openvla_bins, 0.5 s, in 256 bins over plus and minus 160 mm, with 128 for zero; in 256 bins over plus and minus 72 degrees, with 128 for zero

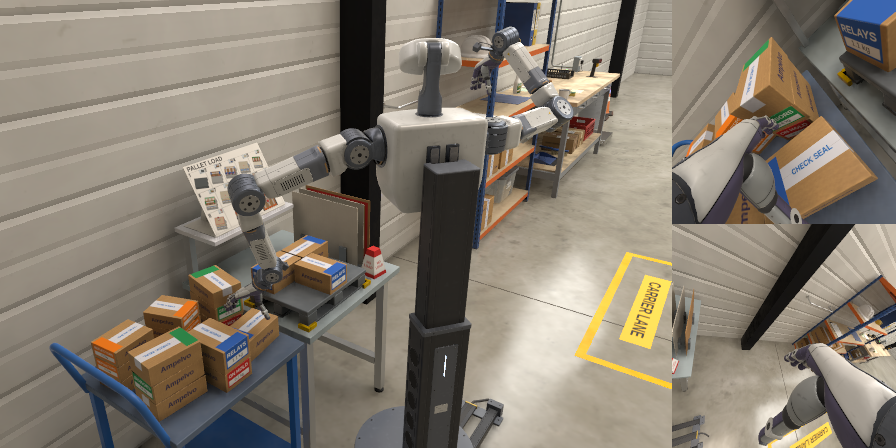R 559 -519 2123, 1 91 41, -28 -39 87, 96, tips 15 -12 123, 21 106 124, 4 106 125, -13 107 122, -28 104 102. L -300 313 1919, -3 95 31, 88 17 -44, 96, tips 15 28 114, 21 -121 114, 4 -122 115, -12 -122 112, -28 -118 91. Base. Camera 1202, -1 -91 -41

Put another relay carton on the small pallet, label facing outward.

128 128 128 128 128 128 255 128 128 128 128 128 128 128 128 128 128 128 128 128 128 128 128 158 141 127 128 128 255 128 128 128 128 128 128 128 128 128 128 128 128 128 128 128 128 128 128
